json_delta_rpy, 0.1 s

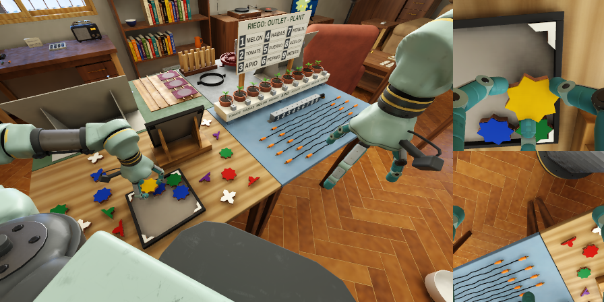R 433 -128 287, 0 0 -100, 0 100 0, 142, tips 0 -82 147, 71 41 147, -71 41 147. L 296 416 58, 0 1 -100, 12 99 1, 50, tips 0 33 146, 29 -17 146, -29 -17 146. Base. Head 23 47. Camera 98 33 601, 62 26 -74, 39 -92 0

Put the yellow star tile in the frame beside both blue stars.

{"left": {"position": {"x": -3.6, "y": -12.8, "z": -3.2}, "rotation": {"roll": -0.2, "pitch": 0.1, "yaw": -2.4}, "grip": 0.25}}
